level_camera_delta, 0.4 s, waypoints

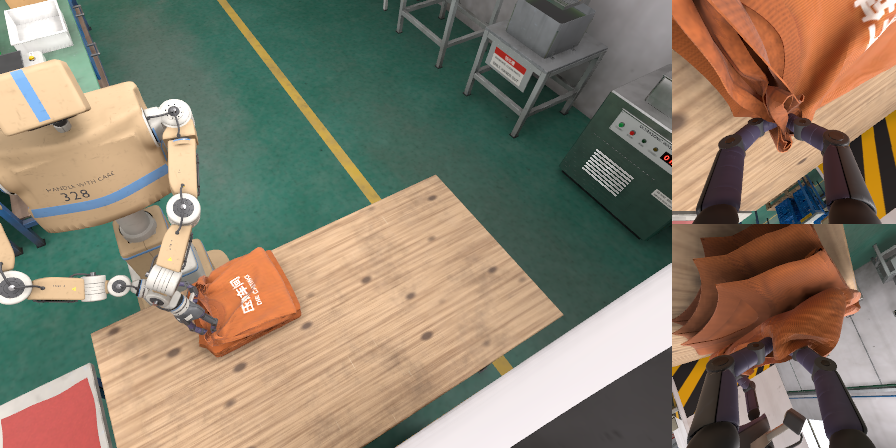R -464 1276 554, 89 45 6, 15 -42 90, 0, tips 0 -18 144, 0 -1 144. L -391 1275 429, 41 89 -19, 91 -40 8, 3, tips 0 7 145, 0 -12 145. Base. Camera 2178, 1 83 55, 100 -1 0

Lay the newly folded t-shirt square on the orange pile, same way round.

R499504499524512502500t500531483i500462466 L499504499500500500497t500470479i500544468 B500500500
